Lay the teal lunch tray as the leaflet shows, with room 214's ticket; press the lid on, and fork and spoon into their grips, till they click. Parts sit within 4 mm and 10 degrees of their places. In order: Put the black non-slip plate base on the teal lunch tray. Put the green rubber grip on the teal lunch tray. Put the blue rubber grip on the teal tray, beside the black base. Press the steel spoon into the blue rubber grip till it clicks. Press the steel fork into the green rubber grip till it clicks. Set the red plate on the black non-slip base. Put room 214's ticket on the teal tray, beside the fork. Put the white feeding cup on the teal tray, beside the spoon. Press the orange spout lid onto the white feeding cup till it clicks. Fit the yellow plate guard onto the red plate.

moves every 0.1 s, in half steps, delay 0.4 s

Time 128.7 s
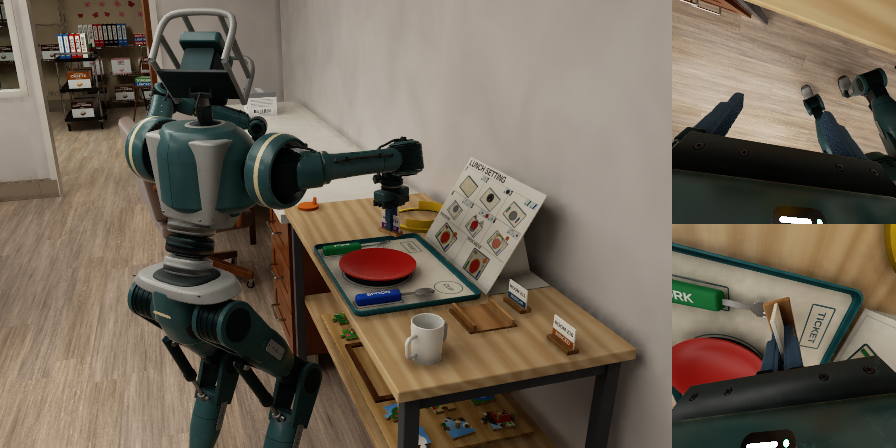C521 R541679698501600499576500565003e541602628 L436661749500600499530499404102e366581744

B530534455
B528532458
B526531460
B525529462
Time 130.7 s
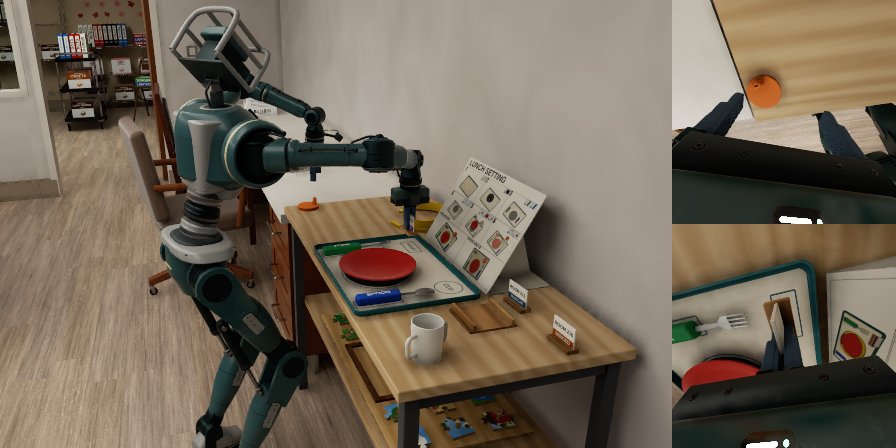C521 R555679700500600498596500528003e526603635 L479661790500600499488499401102e413581814

R502524499499502498500
R502514499
R500506500500500500500
hold
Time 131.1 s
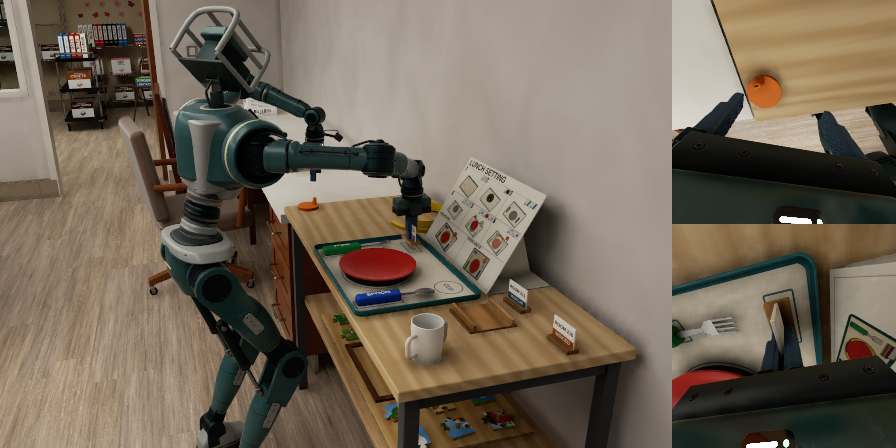C521 R556687699501600498596500528003e526606636 L479661790500600499488499401102e413581814

hold
hold
hold
hold
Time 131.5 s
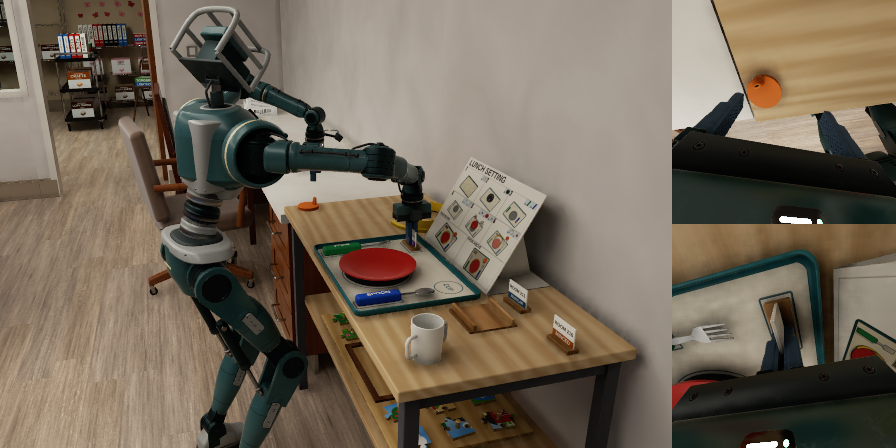C521 R556691699502600498596499527003e526608637 L479661790500600499488499401102e413581814

hold
R500502500
hold
hold
R500502500500500500527
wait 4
R498502501
hold
hold
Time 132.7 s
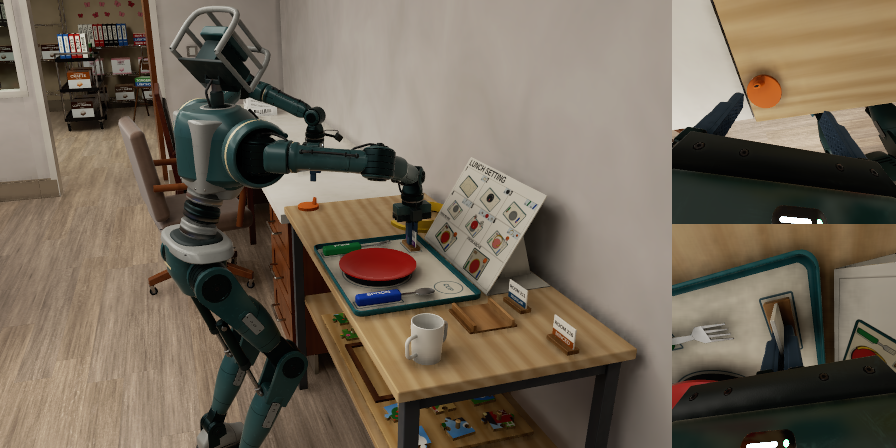C521 R556691699501600498596499527004e526608637 L479661790500600499488499401102e413581814

R500502500
hold
hold
R500492500
